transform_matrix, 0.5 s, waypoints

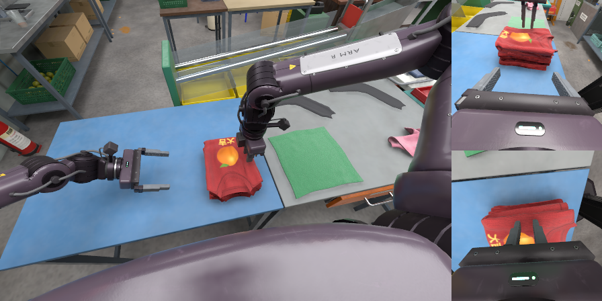R 418 -159 111, 0 0 -100, -100 1 0, 25. L 417 118 120, -1 -91 -41, -100 1 0, 110. Base. Camera 125 -15 612, 54 -12 -83, -22 -98 0
right matrix: -0.010 -1.000 -0.002 0.418 -1.000 0.010 0.004 -0.159 -0.004 0.002 -1.000 0.111; gripper: 0.025
left matrix: -0.004 -1.000 -0.013 0.417 -0.410 0.014 -0.912 0.118 0.912 0.002 -0.410 0.120; gripper: 0.110
base: 0.000 0.000 0.000

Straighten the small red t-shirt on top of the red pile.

right matrix: -0.010 -1.000 -0.003 0.361 -1.000 0.010 0.003 -0.161 -0.003 0.003 -1.000 0.102
left matrix: -0.005 -1.000 -0.013 0.416 -0.410 0.013 -0.912 0.119 0.912 0.001 -0.410 0.120
